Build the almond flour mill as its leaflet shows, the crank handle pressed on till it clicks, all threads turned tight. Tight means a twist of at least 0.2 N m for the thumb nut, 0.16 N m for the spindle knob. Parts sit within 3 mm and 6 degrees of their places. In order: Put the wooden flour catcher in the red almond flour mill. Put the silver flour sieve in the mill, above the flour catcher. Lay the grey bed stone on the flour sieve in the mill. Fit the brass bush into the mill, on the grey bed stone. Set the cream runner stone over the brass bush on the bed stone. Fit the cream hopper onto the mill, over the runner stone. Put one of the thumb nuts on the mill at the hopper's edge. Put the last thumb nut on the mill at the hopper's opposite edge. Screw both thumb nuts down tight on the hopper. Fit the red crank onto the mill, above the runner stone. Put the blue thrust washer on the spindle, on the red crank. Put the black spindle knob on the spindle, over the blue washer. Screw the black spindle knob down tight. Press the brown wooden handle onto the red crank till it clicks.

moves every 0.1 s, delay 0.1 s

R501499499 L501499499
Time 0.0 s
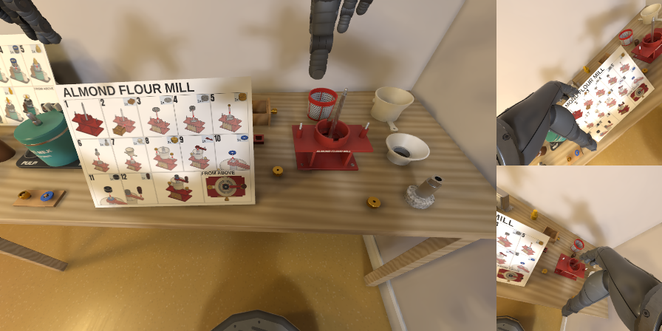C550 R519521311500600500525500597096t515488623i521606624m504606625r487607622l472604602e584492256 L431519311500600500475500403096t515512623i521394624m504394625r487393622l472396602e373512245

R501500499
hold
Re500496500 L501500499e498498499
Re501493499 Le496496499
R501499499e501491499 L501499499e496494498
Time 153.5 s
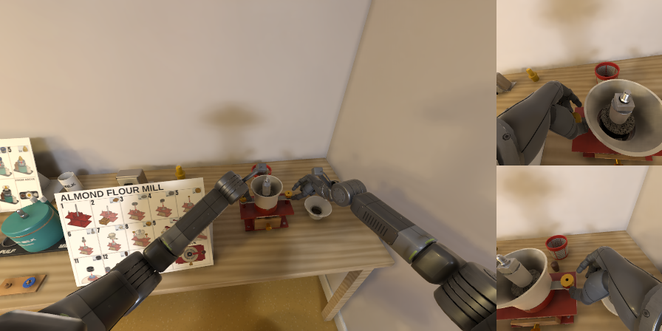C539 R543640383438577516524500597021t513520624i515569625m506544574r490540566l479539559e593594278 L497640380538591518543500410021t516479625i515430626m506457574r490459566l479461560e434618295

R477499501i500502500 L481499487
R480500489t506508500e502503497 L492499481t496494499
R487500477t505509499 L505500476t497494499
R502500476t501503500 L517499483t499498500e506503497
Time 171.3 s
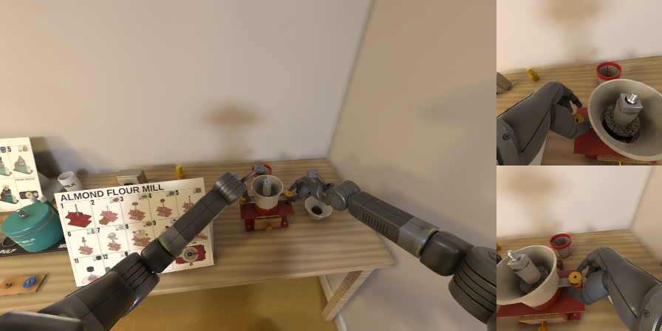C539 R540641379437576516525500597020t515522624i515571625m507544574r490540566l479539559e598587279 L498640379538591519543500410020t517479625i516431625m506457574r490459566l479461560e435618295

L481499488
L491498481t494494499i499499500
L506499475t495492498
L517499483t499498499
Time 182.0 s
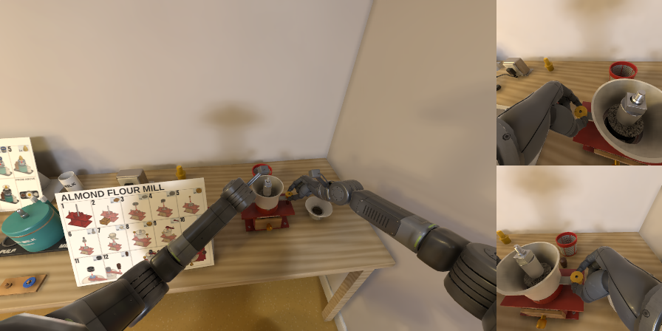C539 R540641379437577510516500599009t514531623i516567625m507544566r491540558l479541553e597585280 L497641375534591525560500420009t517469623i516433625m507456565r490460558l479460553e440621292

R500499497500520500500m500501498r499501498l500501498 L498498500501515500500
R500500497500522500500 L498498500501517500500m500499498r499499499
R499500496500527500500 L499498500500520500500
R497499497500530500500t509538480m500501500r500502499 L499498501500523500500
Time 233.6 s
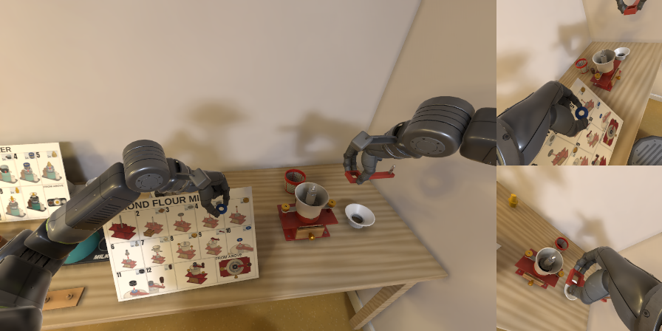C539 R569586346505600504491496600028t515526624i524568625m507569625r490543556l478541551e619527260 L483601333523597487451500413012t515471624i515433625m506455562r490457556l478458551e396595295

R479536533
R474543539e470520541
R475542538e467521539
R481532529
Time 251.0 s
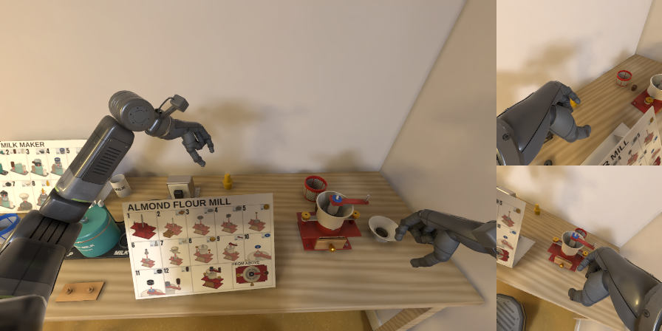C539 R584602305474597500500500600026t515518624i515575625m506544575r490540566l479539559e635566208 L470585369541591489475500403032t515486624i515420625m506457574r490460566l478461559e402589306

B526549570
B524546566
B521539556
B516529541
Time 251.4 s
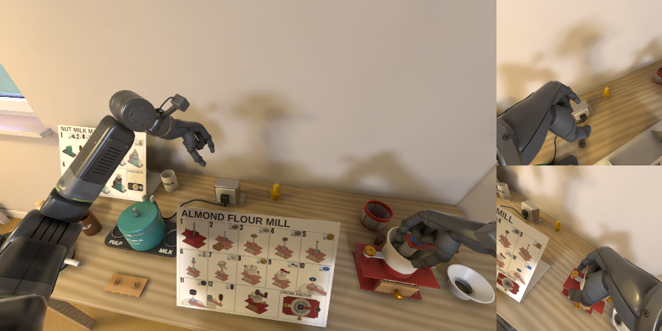C539 R586602304475597499500501600026t515518624i515575625m506544575r490540566l479539559e638566205 L472586368541590489475500403032t515486624i515420625m506457574r490460566l478461559e405589303

B509516525
hold
hold
hold
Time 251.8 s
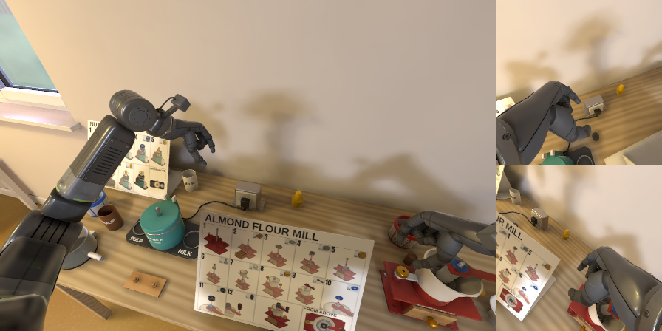C539 R586602304474597500500500600026t515518624i515575625m506544575r490540566l479539559e636565210 L472586367541590489475500403032t515486624i515420625m506457574r490460566l478461559e402589304

hold
hold
hold
hold
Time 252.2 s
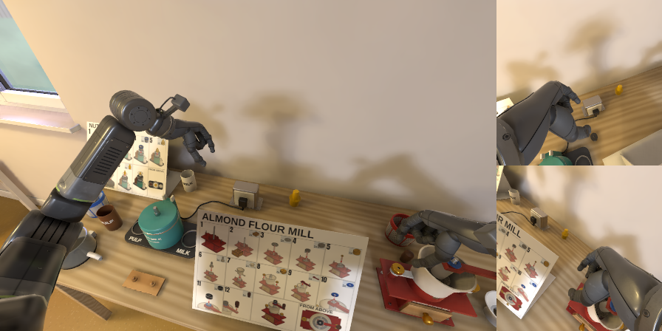C539 R585602304474597500500500600026t515518624i515575625m506544575r490540566l479539559e636566211 L472586368541590489475500403032t515486624i515420625m506457574r490460566l478461559e401589304

hold
hold
L500507499
L500518500
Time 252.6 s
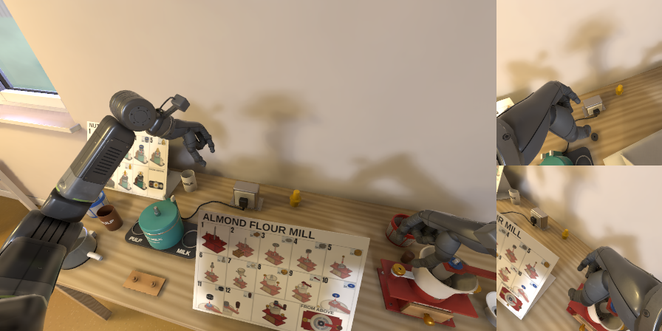C539 R585602304474597500500500600026t515518624i515575625m506544575r490540566l479539559e635566211 L472586368541590489475500403032t515486624i515420625m506457574r490460566l478461559e401589304

L499536500
L499550500
L499561499
L500565499
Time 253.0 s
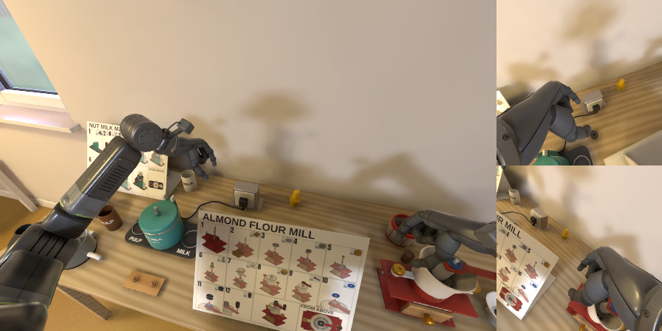C539 R585602304474597500500500600026t515518624i515575625m506544575r490540566l479539559e636566211 L472602368541590489475500403032t515486624i515420625m506457574r490460566l478461559e399595299

L500568499
L500569499
L500568499
L500565500
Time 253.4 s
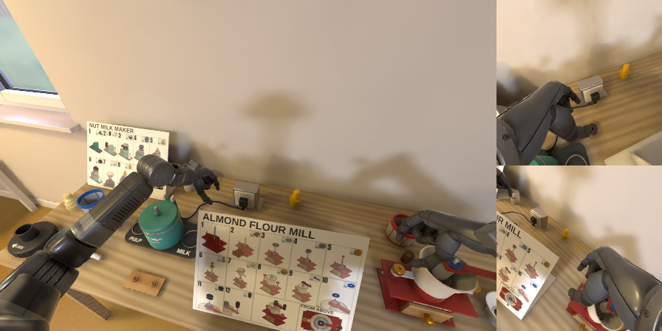C539 R585602304474597500500500600026t515518624i515575625m506544575r490540566l479539559e636566211 L472629368541590489474500403032t515486624i515420625m506457574r490460566l478461559e399604290

L500557500
L499545500501500501500
L500532500
L500522499
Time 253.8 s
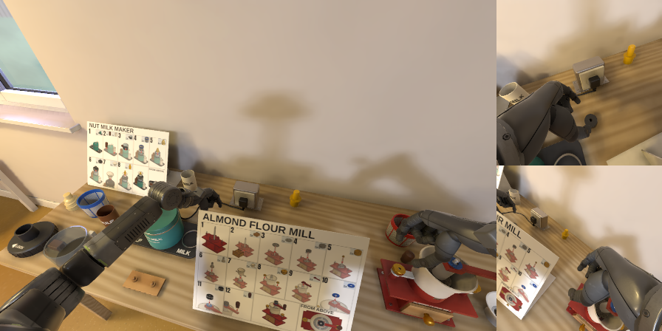C539 R585602304474597500500500600026t515518624i515575625m506544575r490540566l479539559e636566211 L471651368541591489474500403032t515486624i515420625m506457574r490460566l478461559e402611284

L500510500
L499503500
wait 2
L504507499
L508515498
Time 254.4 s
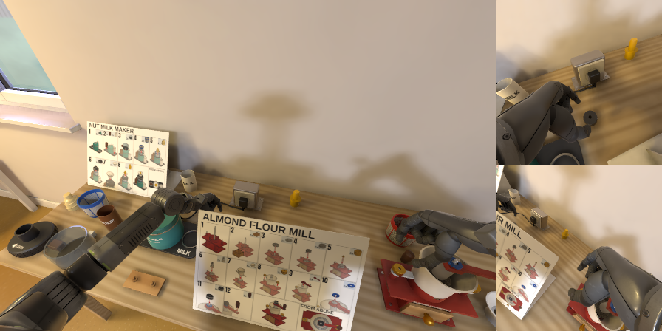C539 R585602304474597500500500600026t515518624i515575625m506544575r490540566l479539559e636566211 L472656368541591489474500403032t515486624i515420625m506457574r490460566l478461559e403613283

L510522496
L509522497
L505520498500500499500
L502516500
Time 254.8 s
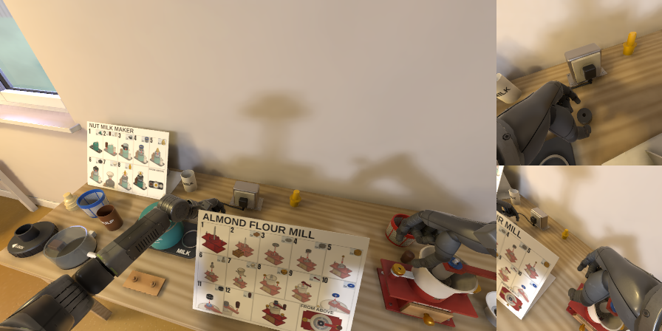C539 R585602304474597500500500600026t515518624i515575625m506544575r490540566l479539559e635566211 L475663367541591489474500403032t515486624i515420625m506457574r490460566l478461559e407616283

L499509500
hold
hold
hold
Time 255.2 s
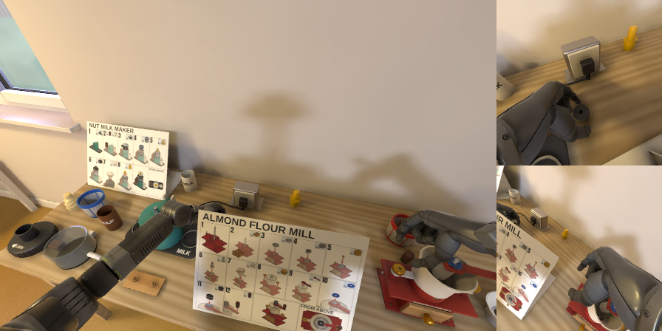C539 R585602304474597500500500600026t515518624i515575625m506544575r490540566l479539559e636566211 L476668367541590489474500403032t515486624i515420625m506457574r490460566l478461559e408617282

Lt500495500i500505500
hold
Li500505500
Lt500496500i500505500
hold
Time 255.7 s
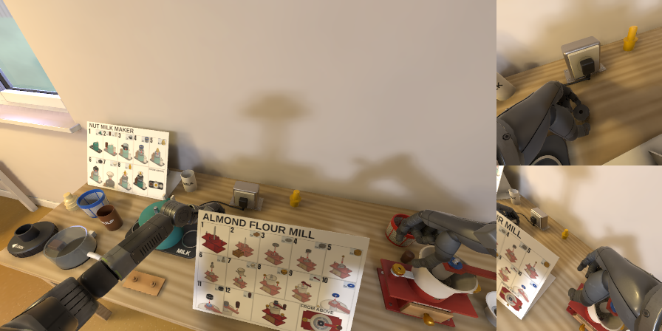C539 R585602304474597500500500600026t515518624i515575625m506544575r490540566l479539559e635566211 L476668367541590489474500403025t515481624i515426625m507457574r490460566l478461559e408617282

Lt500497500i500504500
Lt500496500i500504500
Li500504500
Lt500501500i500501500
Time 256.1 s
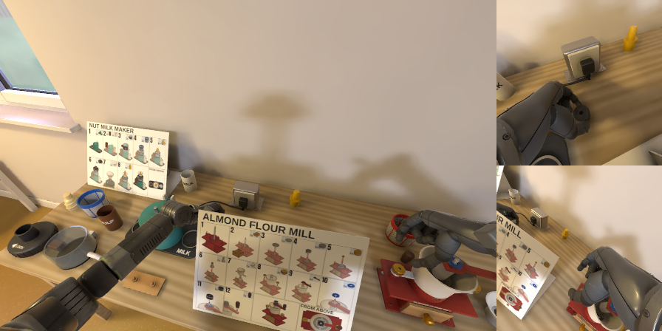C539 R585602304474597500500500600026t515518624i515575625m506544575r490540566l479539559e635566211 L476668367541590489474500403019t515478624i515430626m507457574r490460566l478461559e408617282

Lt500496499i500505499r500500499
Lt500491498i501509498m500500497r500500497l500500498
Lt501488498i501511498l501500497
Lm500500497r500500497
Lt501488498i501511497m500500497r500500497l501499498
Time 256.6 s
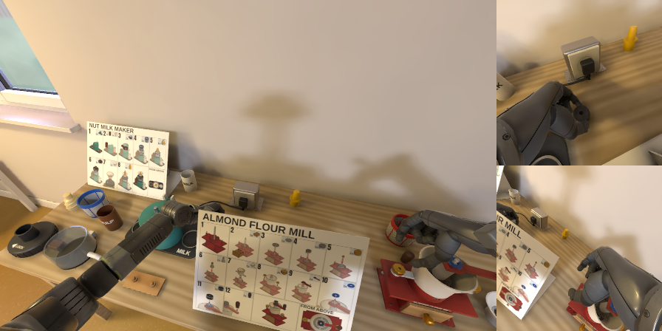C539 R585602304474597500500500600026t515518624i515575625m506544575r490540566l479539559e635566211 L476668367541590489474500403018t515477624i515432625m507457572r490460564l479461557e408617282

Lt501489498m500500497r500500497l500500498
Lm500500497r500500497l500500498
Lm500500497r500500497l500500498
hold
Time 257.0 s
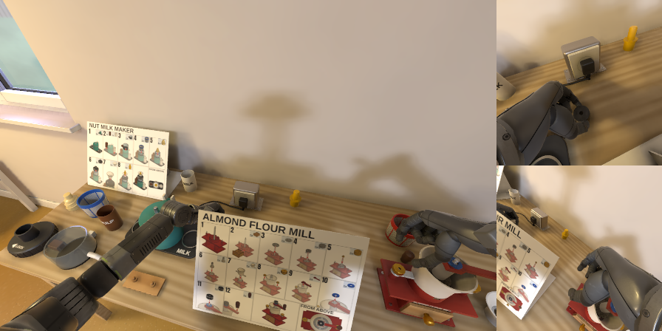C539 R585602304474597500500500600026t515518624i515575625m506544575r490540566l479539559e635566211 L476668367541590489474500403018t515477624i515432625m507456567r490460560l479460554e408617282

Lm500500497r500499498l500499498
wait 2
R505499505500504499500 L500491500m500499498r499499499l500499499
R512499511499510498500 L499482500
R524499521498519496500 L498472500500500501500
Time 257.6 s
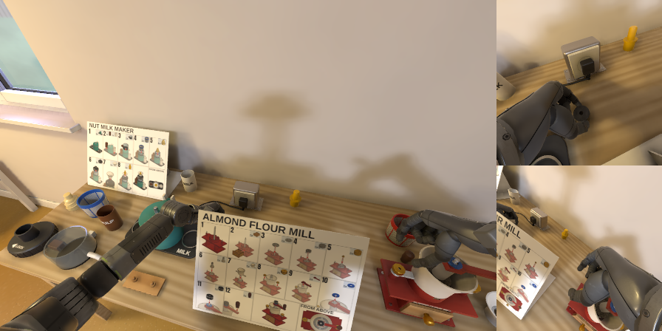C539 R586602305475597500502500600026t515518624i515575625m506544575r490540566l479539559e636566212 L476667367541590489474500403018t515477624i515432625m507456564r490459557l478459552e408617282

R534499531497527494500 L496465497500501501500m500499500r500498499
R543499538497534492500 L491452494500503502500
R546500541496537492500 L486443489500506503500
R547505540495540491500 L482435487501507504500
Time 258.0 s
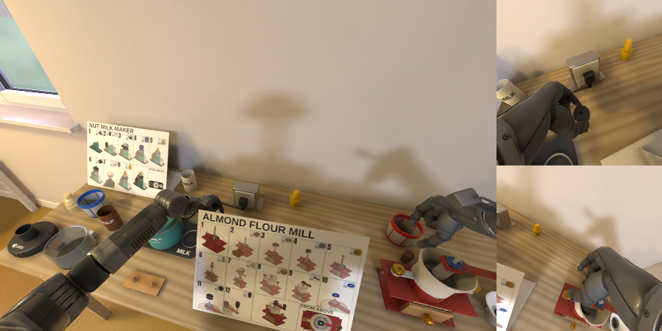C539 R599602316482598504535503594026t515518624i515575625m506544575r490540566l479539559e634574223 L474653365540591489473500404018t515477624i515432625m507455563r490457556l478458551e403613283

R545513537494542491500 L481432485501507504500
R540526529493543492500 L481430485501507504500
R535539520493543493500 L480432484501507504500
R529552510492541495500e477518536 L475437479501507504500
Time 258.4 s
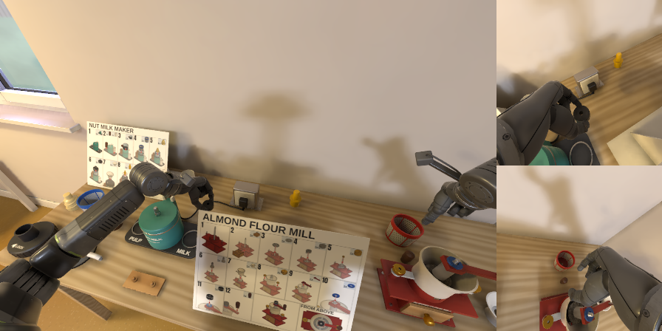C539 R618607330494600502580504560026t515518624i515575625m506544575r490540566l479539559e628581243 L467626360533594487464500407018t515477624i515432625m507455563r490457556l478458551e392601285

R524559503491540496500e475518532 L468444474501508505500
R521562499491539497500 L461458468502507505500
R518560498491537497500 L460474467501507504500
R515553497493530497500 L467488472501505502500
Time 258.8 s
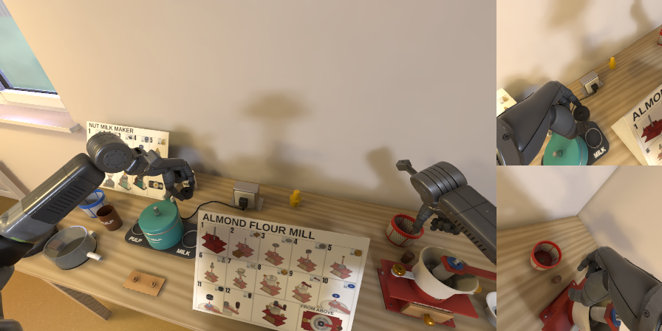C539 R630633333497599490600503501026t515518624i515575625m506544575r490540566l479539559e614591260 L452604349525596488455500411018t515477624i515432625m507455563r490457556l478458551e376582277

R511541498495521498500 L478495482500504501500
R507530499497512499500 L490499490
R503522500 L497499496
R501511499
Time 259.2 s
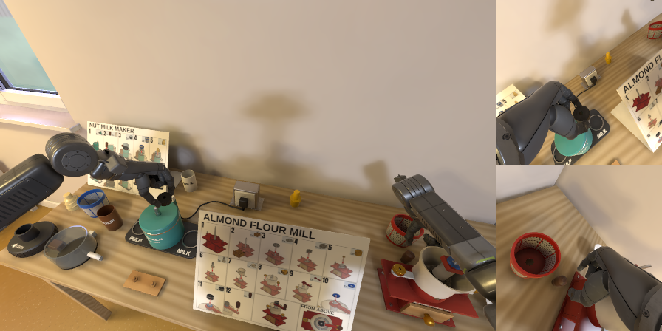C539 R634647332495599485597501475026t515518624i515575625m506544575r490540566l479539559e608593267 L444602343522597487451500413018t515477624i515432625m507455563r490457556l478458551e372576271

hold
hold
hold
L500499499
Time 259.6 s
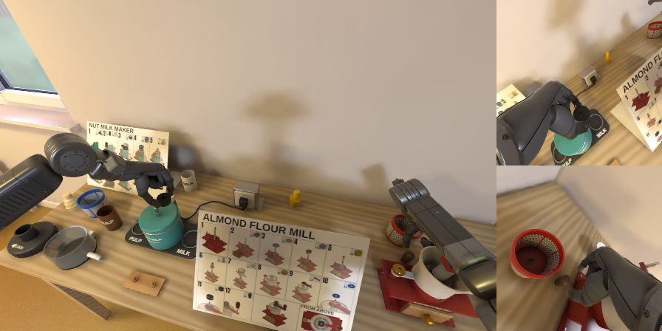C539 R633650332496599484597500474026t515518624i515575625m506544575r490540566l479539559e606594267 L444602342523597487451499413018t515477624i515432625m507455563r490457556l478458551e372576271

Lt500488498i502511498
hold
hold
hold
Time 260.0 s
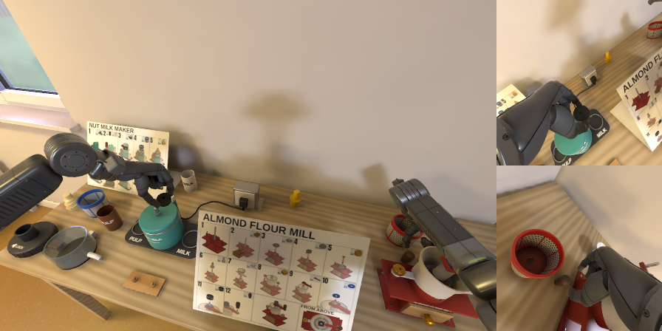C539 R633650332496599484597500474026t515518624i515575625m506544575r490540566l479539559e607594267 L444602342522596486451499413018t514476624i515431625m507455563r490457556l478458551e372576271

R502500499
L501498498
hold
hold
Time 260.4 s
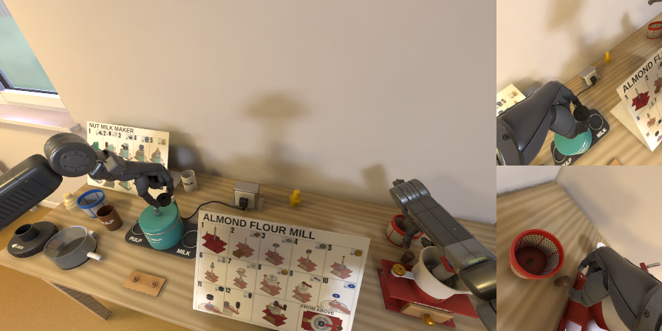C539 R634651332496599484597500474026t515518624i515575625m506544575r490540566l479539559e607594267 L444602342523596487451499413018t514476624i515431626m507455563r490457556l478458551e372576271

hold
R500507499
R499515500501500499500
R499521500
R500521499
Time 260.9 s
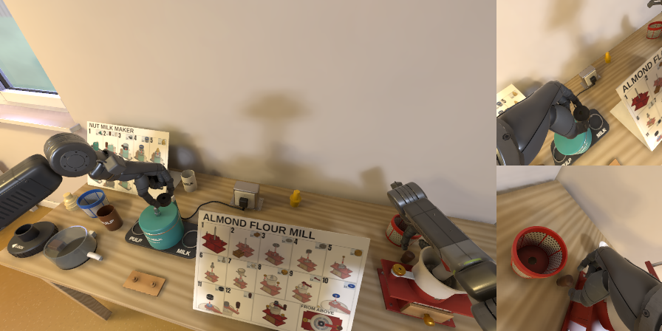C539 R634656332497599485597499474026t515518624i515575625m506544575r490540566l479539559e605596268 L444602342523596487451499413018t514476624i515431626m507455563r490457556l478458551e372576271

R500520499
R500515499 L501499499
R500508499
hold
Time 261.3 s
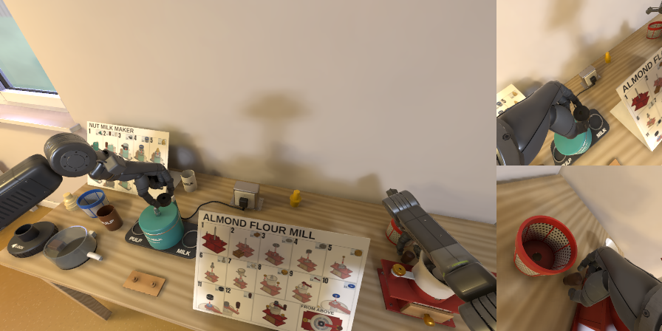C539 R634662332497599485597500474026t515518624i515575625m506544575r490540566l479539559e603597268 L444602342523596486451499413018t514476624i515431626m507455563r490457556l478458551e372576270

hold
hold
Rt500505500i500495500 Lt502489497
hold
Rt500505500i500495500
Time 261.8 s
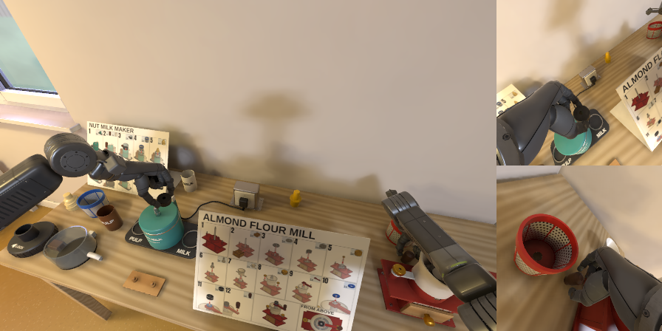C539 R634662332497599485597499474023t515521624i515573626m506544574r490540566l479539559e602598268 L444602342523596487451499413018t515476624i515431626m507455563r490457556l478458551e372576271

Rt500504500i500495500
Rt500504500i500494500
Rt500504500i500494500
Rt500504500i500494500
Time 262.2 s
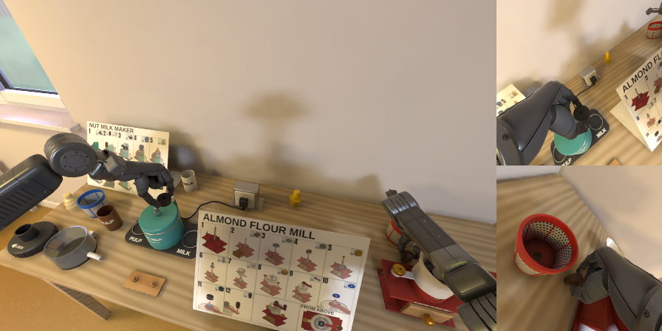C539 R634662332497599485597499474015t515526624i515567626m506544574r490540566l479539559e602598268 L444602342523596487451499413018t515476624i515431626m507455563r490457556l478458551e372576271

Rt500503499i500495499m500500499
Rt500509498i501491497m500500497r500500498l500500498
Rt501514496i502486495r500500497l501500497
Rt501515496m500500497r500500497
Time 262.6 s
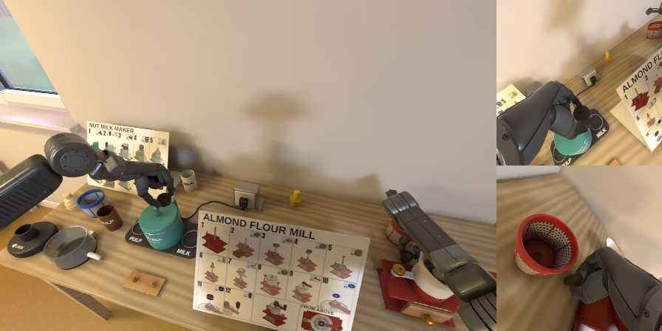C539 R634662332497599485597499474013t515526624i515564625m506544573r490540565l479539558e602598268 L444602342523596487451499413018t515476624i515431626m507455563r490457556l478458551e372576271

Rt502516496i502486496m500500497r500500497l501501497
Rm500500497r500500497
Rm500500497r500500497l500500498
Rm500500497r500500497l500500498
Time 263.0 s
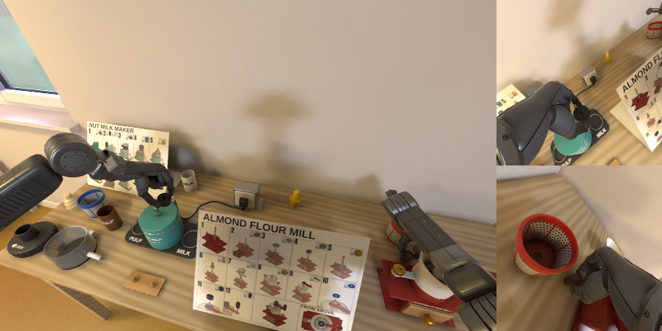C539 R634662332497599485597499474013t515527624i515564625m506544569r490540561l479540555e602598268 L444602342523596487451499413018t515476624i515431626m507455563r490457556l478458551e372576271

hold
Rm500500497r500501497l500501498
hold
Rm500500497
Rm500501498r499501499l500501499
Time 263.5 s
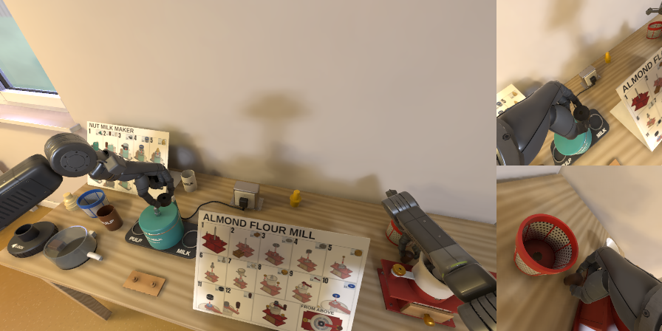C539 R634662332497599485597499474013t515527624i515564625m506544564r491541557l479541552e602598268 L444602342523596487451499413018t515476624i515431626m507455563r490457556l478458551e372576271

hold
R501498499 L501498500
R501491500r500501499 L507497502
R501483500 L515494505500499499500
R500476499e511492497 L526491510499498498500e516518526
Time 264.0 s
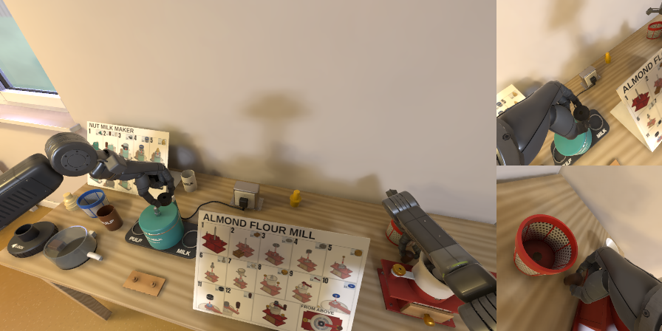C539 R634661332497599485597499474013t515527624i515564625m506545563r490542556l478541551e603598268 L445602343523596486451499413018t515476624i515431626m507455563r490457556l478458551e372576272

R500473498 L535488514499498497500e527531537
R501464498 L545485518499498496500e537532546
R500451496 L552482522499497495500
R500443495 L554481523498497495500
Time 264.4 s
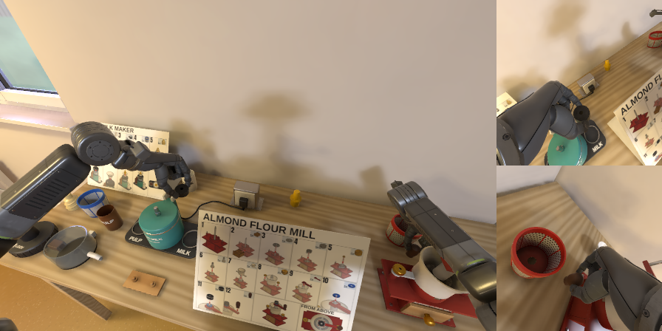C539 R633650332497599485597499474013t515527624i515564625m506545563r490542556l478541551e607594266 L458597348527595485453500412018t515476624i515431626m507455563r490457556l478458551e382585285

R499446494 L548483519498498496500
R499450496e519466499 L542485516499498496500
R498447496e525445500 L540486516500497496500
R499441494e526430498 L542485518499497496500
